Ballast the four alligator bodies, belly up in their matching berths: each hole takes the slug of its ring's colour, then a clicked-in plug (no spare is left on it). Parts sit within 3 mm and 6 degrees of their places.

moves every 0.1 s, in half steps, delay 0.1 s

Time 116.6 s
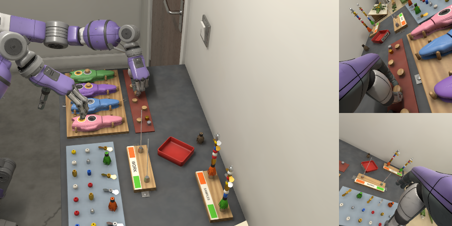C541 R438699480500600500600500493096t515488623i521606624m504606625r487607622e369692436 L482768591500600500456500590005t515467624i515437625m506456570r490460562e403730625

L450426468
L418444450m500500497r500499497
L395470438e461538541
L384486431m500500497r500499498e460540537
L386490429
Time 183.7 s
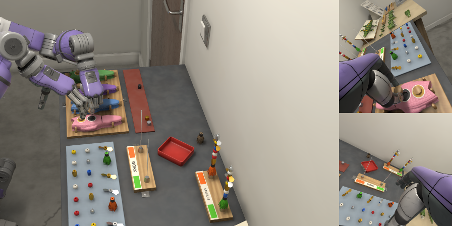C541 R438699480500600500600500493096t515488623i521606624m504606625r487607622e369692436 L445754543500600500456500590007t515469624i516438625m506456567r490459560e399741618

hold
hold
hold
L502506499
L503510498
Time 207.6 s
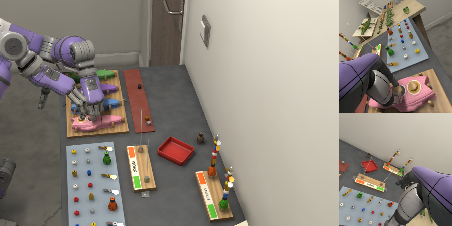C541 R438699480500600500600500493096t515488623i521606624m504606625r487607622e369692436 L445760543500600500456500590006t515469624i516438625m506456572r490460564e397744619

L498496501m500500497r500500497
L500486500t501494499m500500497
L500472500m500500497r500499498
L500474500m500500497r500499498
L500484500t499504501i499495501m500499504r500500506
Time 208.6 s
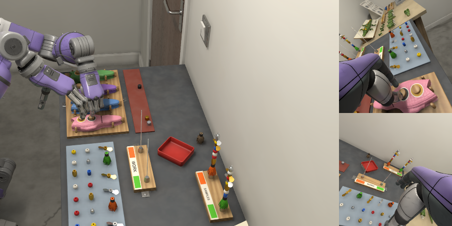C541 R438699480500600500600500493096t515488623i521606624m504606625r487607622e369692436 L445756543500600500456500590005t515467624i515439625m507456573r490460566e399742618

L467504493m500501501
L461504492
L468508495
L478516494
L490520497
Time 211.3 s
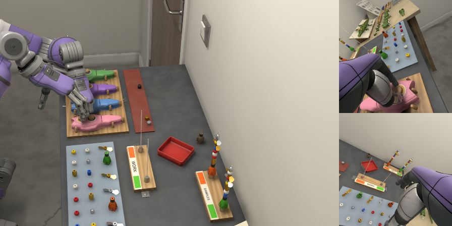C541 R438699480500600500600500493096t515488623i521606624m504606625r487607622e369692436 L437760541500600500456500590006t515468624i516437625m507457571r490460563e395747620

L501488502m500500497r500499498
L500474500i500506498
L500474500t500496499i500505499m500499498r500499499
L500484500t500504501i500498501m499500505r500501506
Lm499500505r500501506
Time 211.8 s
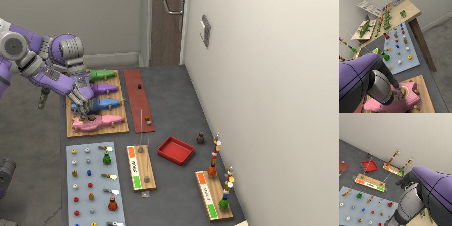C541 R438699480500600500600500493096t515488623i521606624m504606625r487607622e369692436 L437756541501600500456500590000t515463623i516443624m507456567r490459560e397745620

hold
Li499499500m500500502
L494500522t500506500i499494500m500500502
L487502564t500507500i499493500m500500502
L480502597m500500502
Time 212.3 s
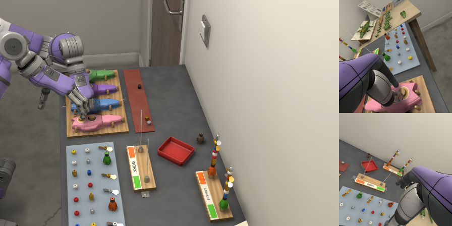C541 R438699479500600500600500493096t515488623i521606624m504606625r487607622e369692436 L436756543500600500456500590006t515469624i515438625m506457573r490460566e396745621

L477502607
L482508588e457494577
L490516546
L498520517
L500520503
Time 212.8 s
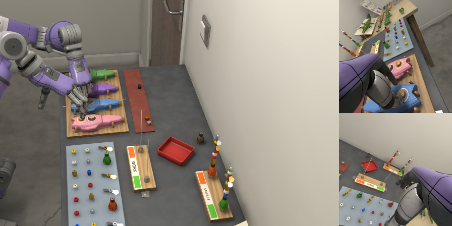C541 R438699480500600500600500493096t515488623i521606624m504606625r487607622e369692436 L432757564501600500456500590014t515474624i515433625m506457575r490460566e386745639

L500514500
L500506500
hold
hold
Lt500495500i500505500
hold
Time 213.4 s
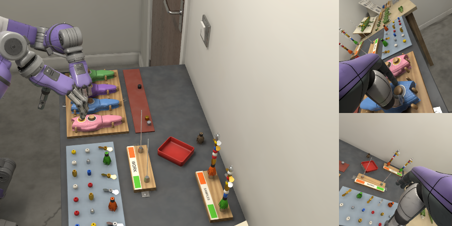C541 R438699480500600500600500493096t515488623i521606624m504606625r487607622e369692436 L432760564500600500456500590014t515474624i515433625m506457575r490460566e385746640

Lt500495500i500505500
Lt500497499i500503499m500500499
Lt501495498i501505498m500500497r500500498
Lr500500497
Lt500495499m500500497r500500497
Lm500500497r500500497
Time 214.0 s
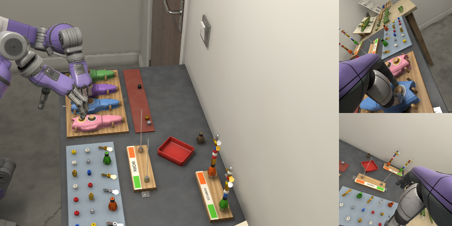C541 R438699480500600500600500493096t515488623i521606624m504606625r487607622e369692436 L432760564500600500456500590007t515469624i516438625m506456572r490460564e385746640

L500498497m500500497r500500497
L500496497m500500497
L500486500
L500474500m500500498r500499499
L500474500i500502500
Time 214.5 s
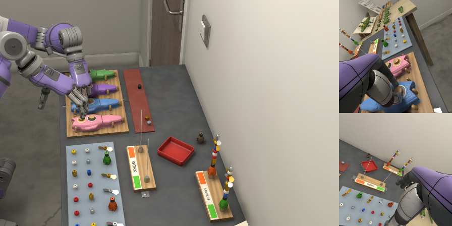C541 R438699480500600500600500493096t515488623i521606624m504606625r487607622e369692436 L432759564500600500456500590004t515467623i516440624m506456568r490460560e386745640

L500484500r500499499
Lt500503502i499496502m500500507r500501507
Lt500501501i499498501r500501506
Lt500497499i500503499m500500503r500500503
L508502501t500507500i500493500m500500502r500500502
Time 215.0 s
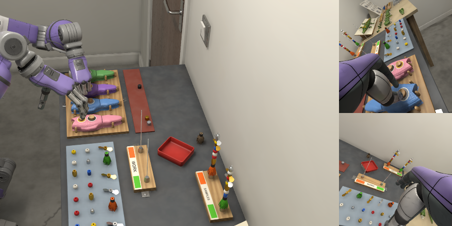C541 R438699480500600500600500493096t515488623i521606624m504606625r487607622e369692436 L432755564500600500456500590004t515467624i516439625m506457572r490460565e387744639

L522502506r500500501
L533504507i499492501
L537504509t500504500
L531508507
L521516504t500501500
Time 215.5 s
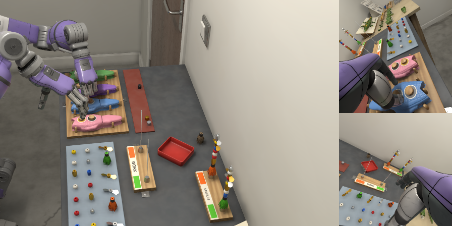C541 R438699480500600500600500493096t515488623i521606624m504606625r487607622e369692436 L438756565500600500456500590014t515473624i515433625m507457574r490460566e389743638

L510520503
L503520500
L500512500
L500506500
hold
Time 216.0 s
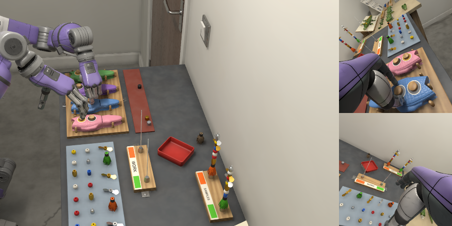C541 R438699480500600500600500493096t515488623i521606624m504606625r487607622e369692436 L441760566500600500456500590015t515474624i515433625m507457574r490460566e388744638

hold
L500500500498500501500
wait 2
Lt500498500i500503500
Lt500495500i500505500
Li500505500
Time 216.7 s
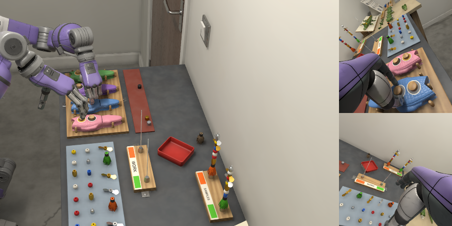C541 R438699480500600500600500493096t515488623i521606624m504606625r487607622e369692436 L441760566500600500456500590014t515474624i515433625m507457574r490460566e388744638

Lt500496500i500504500
Lt500499500
Lt500495499i501506498m500500498r500500498
Lm500500497r500500497
Lt501494498i501506498m500500497r500500497
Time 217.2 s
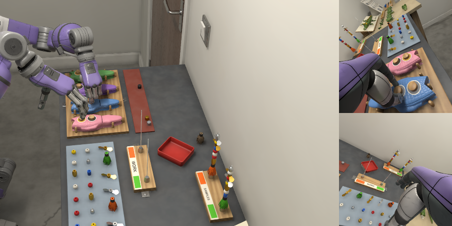C541 R438699480500600500600500493096t515488623i521606624m504606625r487607622e369692436 L441760566500600500456500590007t515470624i515438625m507457574r490460565e388744638

L498500501i501505499m500500497r500500497
L498498501m500500497r500500497
L498494501m500500497
L500480500
L500470500m500500498r500499499
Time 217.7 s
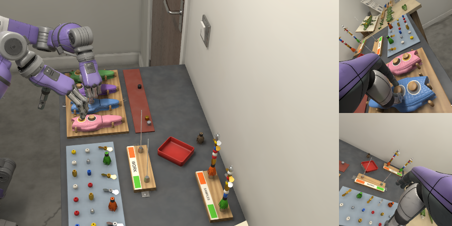C541 R438699480500600500600500493096t515488623i521606624m504606625r487607622e369692436 L441760566500600500456500590007t515469624i516439625m507456569r490460560e388744638

L500476500
hold
hold
hold
L500490500
L500480500
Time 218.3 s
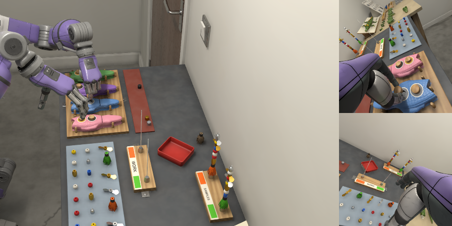C541 R438699480500600500600500493096t515488623i521606624m504606625r487607622e369692436 L441756566500600500456500590007t515469624i516439625m507456567r490459559e389742638

L500482500
L500496500
L500516500
L500532500
L500528500
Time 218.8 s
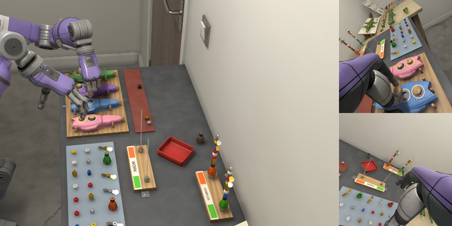C541 R438699480500600500600500493096t515488623i521606624m504606625r487607622e369692436 L441754566500600500456500590007t515469624i516439625m507456567r490459559e390742637

hold
hold
hold
L502504499
L503510498
L502514499
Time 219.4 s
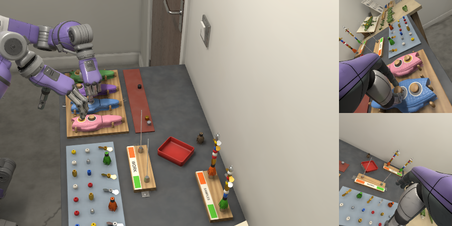C541 R438699480500600500600500493096t515488623i521606624m504606625r487607622e369692436 L441758566500600500456500590007t515469624i516439625m507456567r490459559e389743638

L500514500
L500510500
L500504500
hold
hold
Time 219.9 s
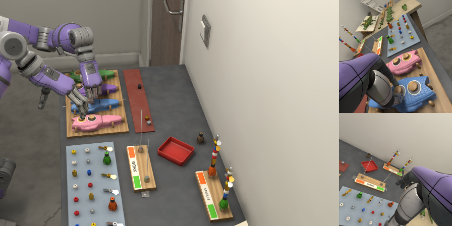C541 R438699480500600500600500493096t515488623i521606624m504606625r487607622e369692436 L441760566500600500456500590007t515469624i516439625m507456567r490459559e388744638

Lt500497499i500503499
L500500500t500501500i500501500
Li500499500
Lt500501500i500498500
Lt500502500i500497500
Lt500503500i500497500
Lt500504500i500495500m500500502r500500501
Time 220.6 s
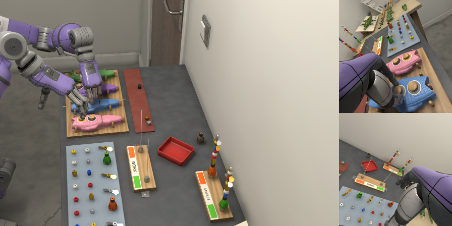C541 R438699480500600500600500493096t515488623i521606624m504606625r487607622e369692436 L441760566500600500456500590011t515472624i516436626m507456567r490459559e388744638

Lt500502500m500501503r500501504
Li499497500m500500505r500501505
Lt500501501m499500505r500501504
L500494500m500500502r500500503
L500484500m500500502
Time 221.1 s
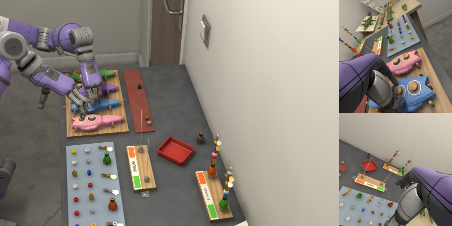C541 R438699480500600500600500493096t515488623i521606624m504606625r487607622e369692436 L441760566500600500456500590016t515475624i515431626m506457573r490460565e388744638

L500478500
L500476500
L500480500
L500488500
hold
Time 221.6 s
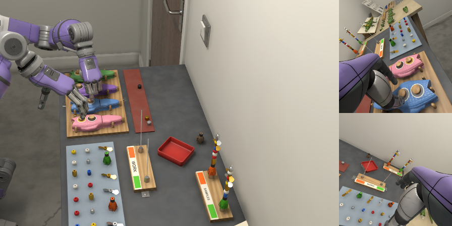C541 R438699480500600500600500493096t515488623i521606624m504606625r487607622e369692436 L441755566500600500456500590016t515475625i515431626m507457574r490460566e390742637

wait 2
Lt505498500i500497500m500500502
Lt529485497i499476499m499500514r500501507
Lt547465485i501451491m497472545r498492533
Lt545448468i510438476m495419544r495450553
Lt519442457i509453474m499399514r492407530
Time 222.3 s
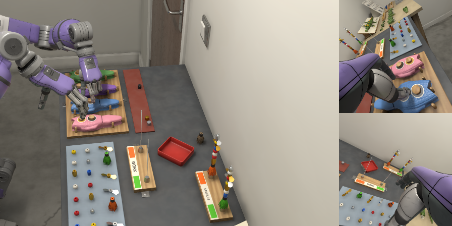C541 R438699480500600500600500493096t515488623i521606624m504606625r487607622e369692436 L441755566500600500456500590016t545461622i514405625m505455595r490461578e390742637

Lt494453463i509475481m501425485r494407495
Lt491475479m502470483r498445476
Lt494493495i502501502m501494495
Lt499508507i494523519m500520511r501504504
Lt493522514i491555530m499567515r502545522
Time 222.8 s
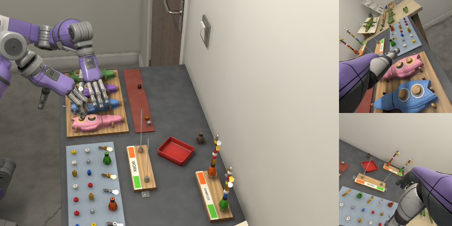C541 R438699480500600500600500493096t515488623i521606624m504606625r487607622e369692436 L441755566500600500456500590029t562399575i526358599m504353608r482357599e390742637

Lt482534512i492580521m501595482r505589505
Lt469541501i498569506m502575456r506588464
Lt471534493m503533457r506552449
Lt480522494i501516496
Lt492509495i500503499m500502493
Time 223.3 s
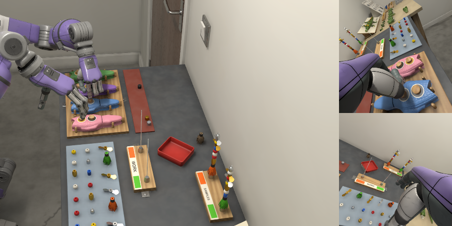C541 R438699480500600500600500493096t515488623i521606624m504606625r487607622e369692436 L441755566500600500456500590000t532444586i517448626m506456583r489458580e390742637

Lt497503498i500503499m500500496r500500494
L500502503492500496500t497503498i500503499m500500497r500500496
L501502507480500490500
L499506508477500487500i500501500
L499512506
